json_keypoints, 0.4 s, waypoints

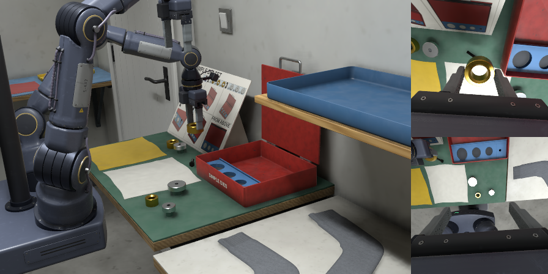R 423 -140 1298, 0 0 -100, 0 -100 0, 110. L 560 73 998, 0 0 -100, 0 -100 0, 55. Base. Camera -162 -1421 1514, 43 84 -32, 88 -47 -6
{"right": {"points": [423.4, -140.3, 1418.5, 423.2, -75.4, 1298.4, 423.2, -205.4, 1298.5]}, "left": {"points": [560.5, 73.1, 1117.9, 560.0, 35.6, 997.8, 559.9, 111.0, 997.9]}, "base": [0.0, 0.0, 0.000]}

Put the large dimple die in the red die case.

{"right": {"points": [423.2, -140.7, 1418.4, 423.2, -75.7, 1298.5, 423.2, -205.7, 1298.4]}, "left": {"points": [560.4, -24.7, 1111.3, 560.3, -57.4, 991.3, 560.3, 8.1, 991.3]}, "base": [0.5, 0.0, 0.000]}
